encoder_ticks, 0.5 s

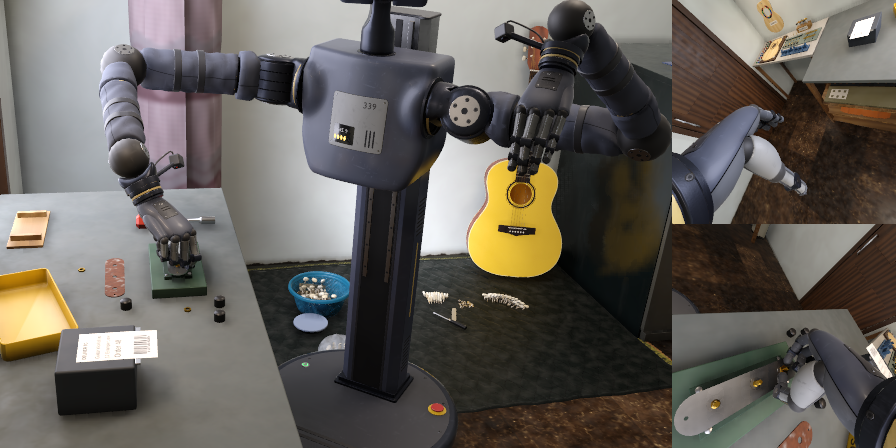R joints 99 52 -116 99 123 -44 -53, 506 -175 37, -1 0 -100, 16 99 0, 6, tips 17 32 106, 18 62 108, 6 44 74, -10 40 66, -21 39 59. L joints 22 92 26 117 97 -99 29, 374 410 346, 0 0 -100, -100 0 0, 96, tips 15 12 123, 21 -106 124, 4 -106 125, -13 -107 122, -28 -104 102. Torso joints 587. Camera 1607 669 740, -83 -39 -40, -45 89 6
3174,2642,734,3176,3450,1546,1447,6,17,32,106,18,62,108,6,44,74,-10,40,66,-21,39,59,2299,3094,2347,3384,3151,919,2374,96,15,12,123,21,-106,124,4,-106,125,-13,-107,122,-28,-104,102,587

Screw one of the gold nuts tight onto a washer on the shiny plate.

3086,2458,841,2911,3541,1083,824,6,18,31,106,18,62,108,6,43,74,-10,40,66,-21,40,58,2300,3089,2347,3387,3148,916,2375,96,15,12,123,21,-106,124,4,-106,125,-13,-107,122,-28,-104,102,589
